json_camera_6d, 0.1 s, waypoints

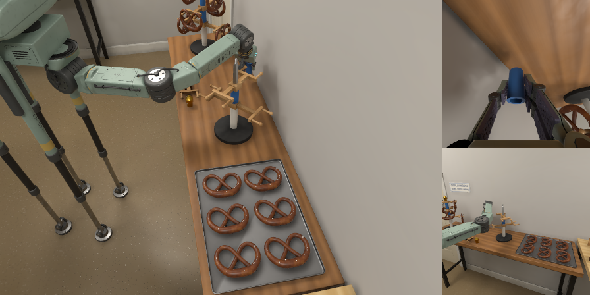R 125 -366 1374, 19 20 96, -94 -26 24, 29. Base. Camera 871, 0 -67 -74
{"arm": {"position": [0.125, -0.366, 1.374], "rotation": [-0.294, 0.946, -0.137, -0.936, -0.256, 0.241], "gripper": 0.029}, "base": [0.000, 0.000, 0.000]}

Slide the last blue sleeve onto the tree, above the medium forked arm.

{"arm": {"position": [0.110, -0.372, 1.325], "rotation": [-0.292, 0.947, -0.136, -0.937, -0.255, 0.237], "gripper": 0.024}, "base": [0.000, 0.000, 0.000]}
